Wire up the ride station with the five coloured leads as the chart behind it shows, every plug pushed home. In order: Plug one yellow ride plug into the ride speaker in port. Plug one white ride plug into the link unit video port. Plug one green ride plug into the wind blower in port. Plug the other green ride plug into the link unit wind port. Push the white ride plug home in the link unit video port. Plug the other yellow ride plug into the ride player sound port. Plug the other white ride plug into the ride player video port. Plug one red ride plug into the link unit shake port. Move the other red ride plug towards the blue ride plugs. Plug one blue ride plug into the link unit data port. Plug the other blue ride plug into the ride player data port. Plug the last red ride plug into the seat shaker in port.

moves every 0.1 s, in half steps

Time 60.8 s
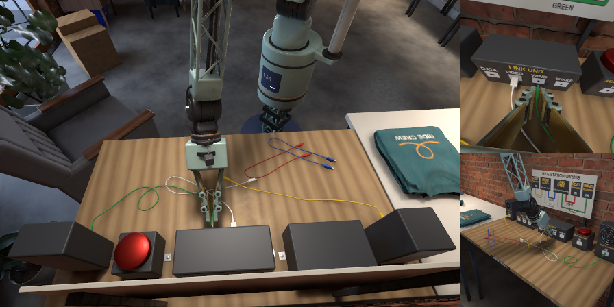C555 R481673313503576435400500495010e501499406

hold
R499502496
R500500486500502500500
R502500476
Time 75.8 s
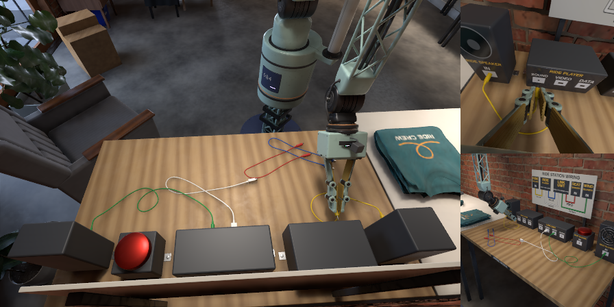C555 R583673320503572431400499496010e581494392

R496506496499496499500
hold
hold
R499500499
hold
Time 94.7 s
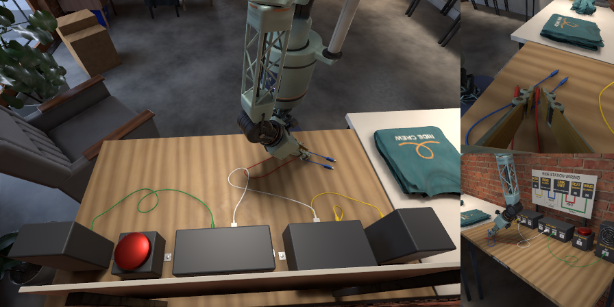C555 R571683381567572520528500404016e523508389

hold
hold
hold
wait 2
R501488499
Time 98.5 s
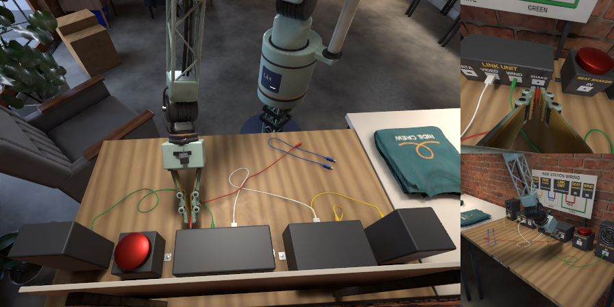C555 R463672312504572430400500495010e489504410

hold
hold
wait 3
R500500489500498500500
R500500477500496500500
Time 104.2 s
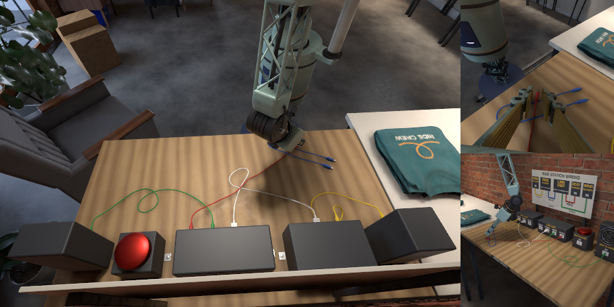C555 R563674390549575544566500425023e532499392

R517520512500508500500
R521534513500510500500
R517542509500510500500
R511536506
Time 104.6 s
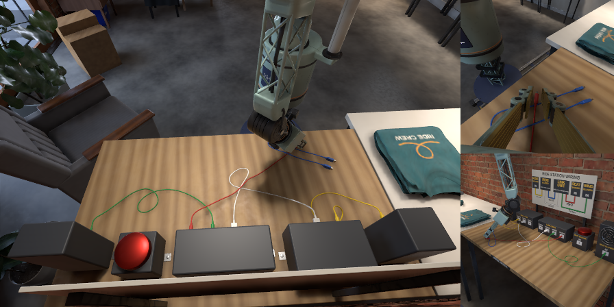C555 R567680393552575541562500421023e532503390

R503524503
R500510500
hold
hold
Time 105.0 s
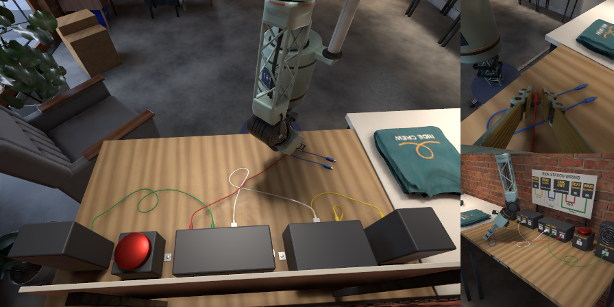C555 R567683393553575541561500421023e531506388

R500500500500500500477
hold
hold
hold
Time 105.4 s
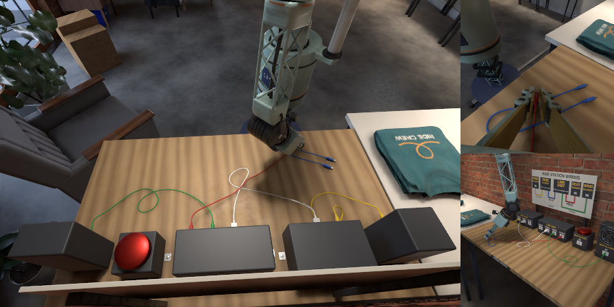C555 R567683393553575541561500421011e531506388

hold
hold
R500494500500504500500
R499486499500508500500
R500482494499516499500
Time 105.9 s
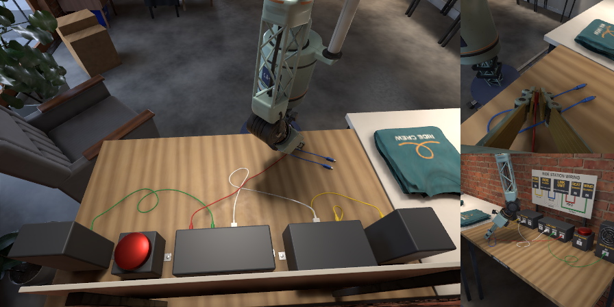C555 R567682393553575539559500419010e530505389

R503484492499524499500
R506490489500532500500
R507494487500536500500
R507498485499538499500
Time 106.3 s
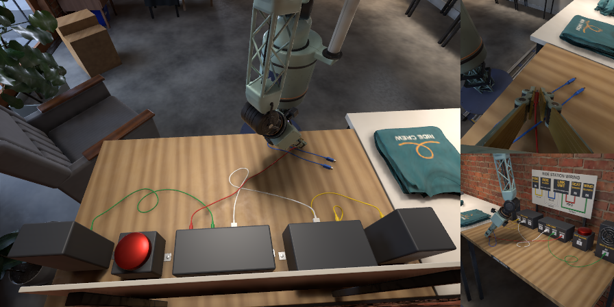C555 R568680391560575527541501409010e526501393

R506498483499538499500
R505498485499538499500
R503500486499538499500
R502502487499538499500
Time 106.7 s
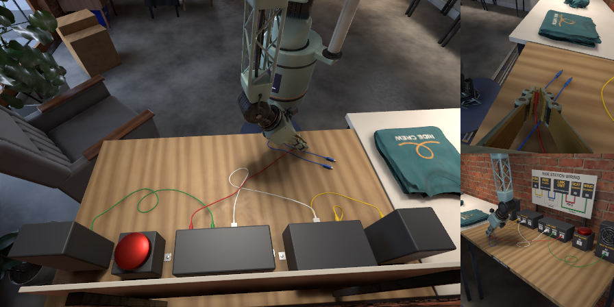C555 R569680387566575510515500401010e521500396

R502502487500538500500
R500502486500538500500
R499502487500536500500
R499508487500534500500
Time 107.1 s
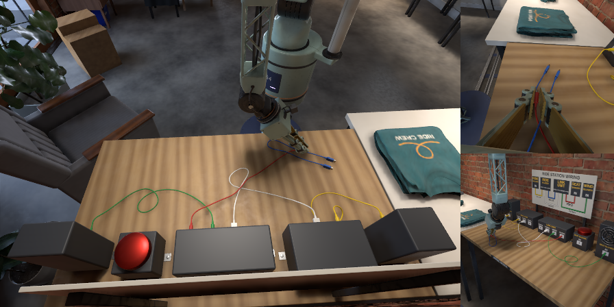C555 R570680385566575492487500401010e517499398

R499510490500530500500
R500512494500522500500
R499512496499512499500
hold
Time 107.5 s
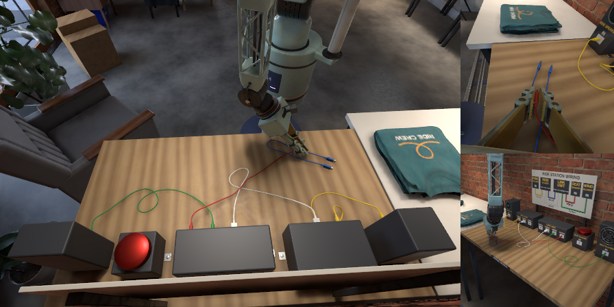C555 R570683383564575481471500404010e515501397

R500502500500502500500
hold
R500500500
hold
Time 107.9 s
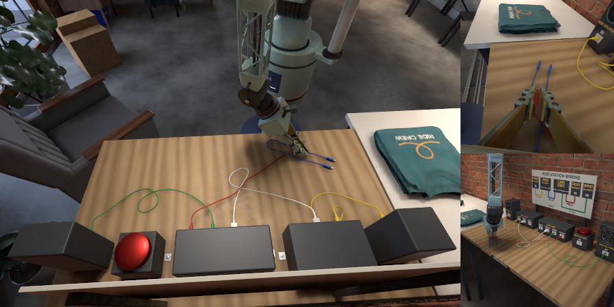C555 R570683383563575480470500405010e515502397

R500500500500500500510
hold
R500500500
hold
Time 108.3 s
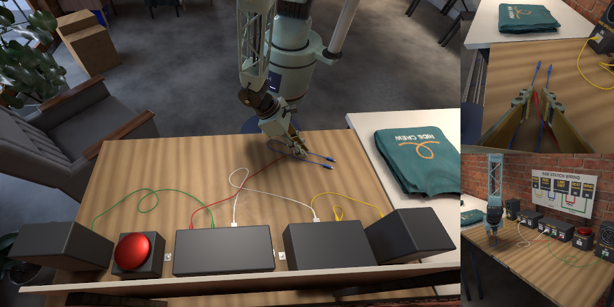C555 R570683383563575480470500405021e515502397

hold
hold
R501488499
R507474496499500496500
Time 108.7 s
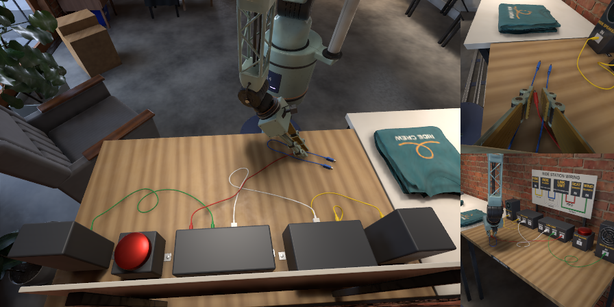C555 R570682383563575480470500405020e515501397

R523464484496506487500
R542466468491512476500
R565476455487518463500
R572486448483522456500
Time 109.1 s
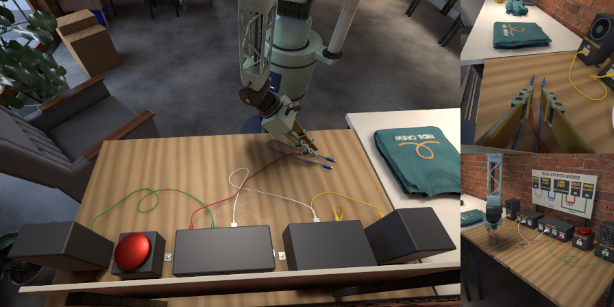C555 R578675377572564472463500407021e515504395

R559494455482520461500
R537496470485514473500
R520496486490508484500
hold
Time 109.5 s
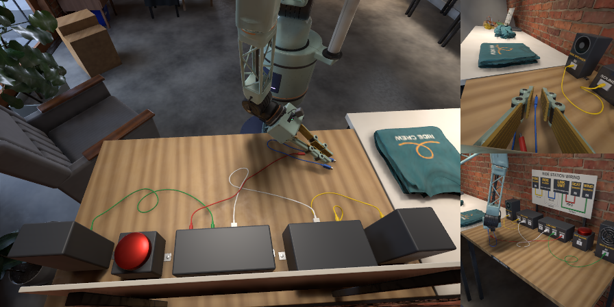C555 R587675370579547460454500411020e513518386

hold
hold
hold
hold
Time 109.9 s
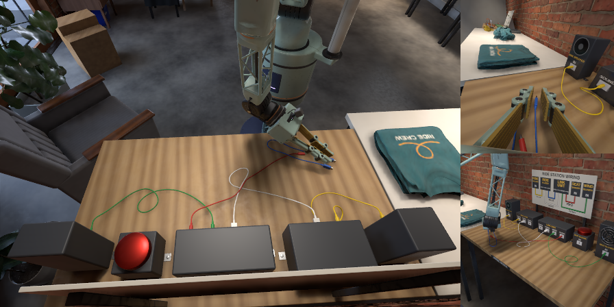C555 R587674370579546459454500411020e512519386

R503512497
R506524494500498500500
R506538494
R504542496500498500500
